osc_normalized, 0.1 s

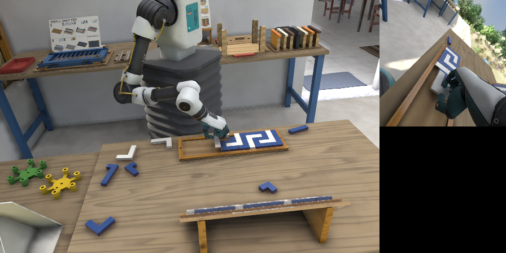R 318 -230 857, 0 0 -100, 76 65 0, 8, tips 18 30 107, 18 62 108, 7 45 63, -10 42 56, -22 41 51. Base. Camera 863 -1068 1536, -54 66 -52, 80 59 -8

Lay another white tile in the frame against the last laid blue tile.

[0.004, 0.000, -0.003, 0.021, 0.024, 0.014, 1.00, 0.000, 0.000, 0.000, 0.000, 0.000, 0.000, 0.000, 0.000, 0.000, 0.000, 0.000, 0.000, 0.000, 0.000, 0.000, 0.000, 0.000, 0.000]
